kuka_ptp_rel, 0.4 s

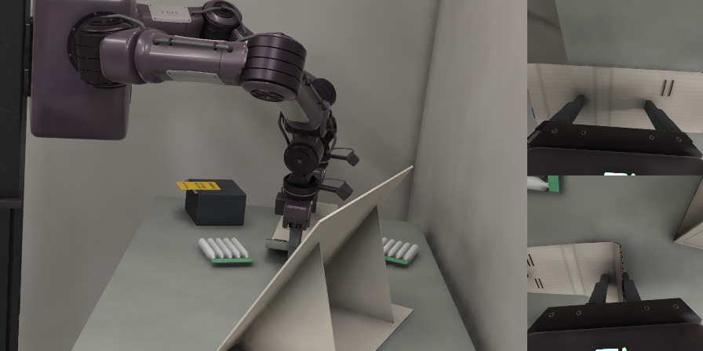R joints 98 41 -119 104 -55 1 -5, 469 -145 32, 7 17 -98, -39 -90 -19, 26. L joints 95 13 -126 63 -59 20 -61, 589 130 15, 1 0 -100, -42 -91 0, 110. Torso joints 728. Base. Camera -76 -1720 617, 27 93 -26, 96 -26 10

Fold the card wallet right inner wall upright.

R: PTP_REL {A1 0.42, A2 -16.65, A3 -1.84, A4 -11.32, A5 -12.97, A6 5.75, A7 5.49}
R: GRIP(24.2)
L: PTP_REL {A1 0.22, A2 0.15, A3 0.08, A4 0.30, A5 -0.11, A6 -0.01, A7 0.05}
L: GRIP(110.0)
SET_torso({t1 -1.6})
